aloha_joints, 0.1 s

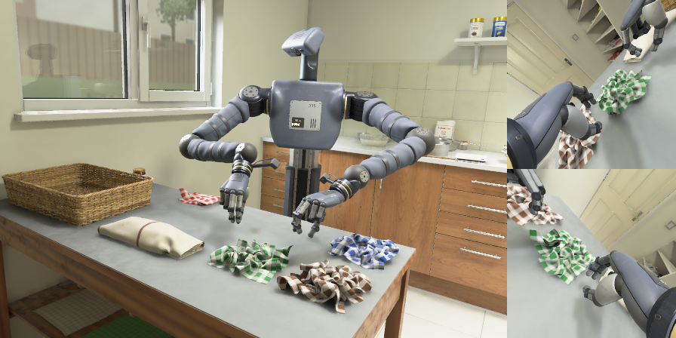R joints 47 39 -63 105 17 -73 66, 594 -160 81, 17 0 -98, 98 -7 17, 20, tips 16 32 123, 23 67 124, 6 68 124, -10 40 65, -21 40 59. L joints 70 33 -93 80 58 -13 16, 664 44 89, 32 -27 -91, -61 68 -42, 38, tips 15 -22 124, 24 -74 125, 6 -74 125, -10 -40 65, -21 -39 59. Torso joints 711. Base. Camera 1668 62 463, -97 -16 -21, -17 98 4
[1.226, 0.579, -1.618, 1.397, 1.015, -0.229, 0.271, 0.39, 0.015, -0.022, 0.124, 0.024, -0.074, 0.125, 0.006, -0.074, 0.125, -0.010, -0.040, 0.065, -0.021, -0.039, 0.059, 0.821, 0.675, -1.093, 1.837, 0.288, -1.274, 1.145, 0.21, 0.016, 0.032, 0.123, 0.023, 0.067, 0.124, 0.006, 0.068, 0.124, -0.010, 0.040, 0.065, -0.021, 0.040, 0.059, 0.711, 0.000, 0.000, 0.000]

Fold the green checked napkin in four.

[1.451, 0.523, -2.014, 1.353, 1.294, 0.060, 0.191, 0.43, 0.015, -0.018, 0.125, 0.024, -0.075, 0.125, 0.006, -0.075, 0.125, -0.010, -0.040, 0.066, -0.021, -0.039, 0.060, 0.830, 0.645, -1.086, 1.796, 0.297, -1.296, 1.153, 0.33, 0.015, 0.023, 0.124, 0.024, 0.070, 0.125, 0.006, 0.070, 0.125, -0.010, 0.040, 0.066, -0.021, 0.039, 0.059, 0.711, 0.000, 0.000, 0.001]
